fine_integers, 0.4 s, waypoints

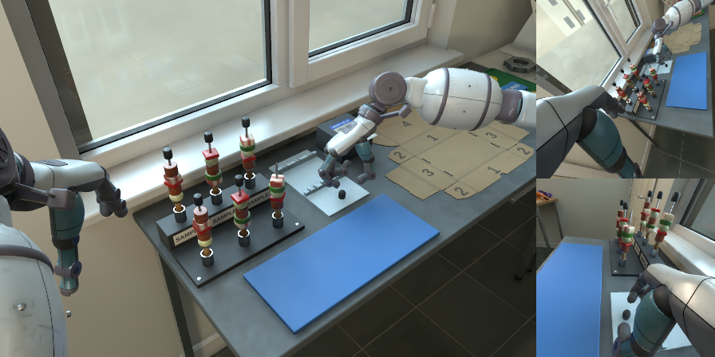R 659 -232 842, -28 21 -94, 60 80 0, 26, tips 24 26 134, 25 90 135, 9 54 93. L 693 384 1117, 0 0 -100, -54 84 0, 119, tips 22 14 152, 30 -130 154, 6 -130 154. Base. Camera 207 548 1576, 53 -57 -62, -75 -66 -3
65898,-23194,84243,-8938,-26537,-1569,2576,2428,2598,13360,2484,9018,13535,891,5410,9253,69319,38388,111719,8795,-30132,-7,11900,2152,1355,15194,2991,-12968,15357,582,-13019,15446,0,0,0

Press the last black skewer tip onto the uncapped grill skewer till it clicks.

66675,-22141,82378,-8956,-26621,-1587,1796,2428,3098,13360,2583,8417,13535,892,5411,9225,69325,38387,111718,8795,-30132,-6,11900,2152,1354,15194,2991,-12968,15357,582,-13019,15446,-8,14,0
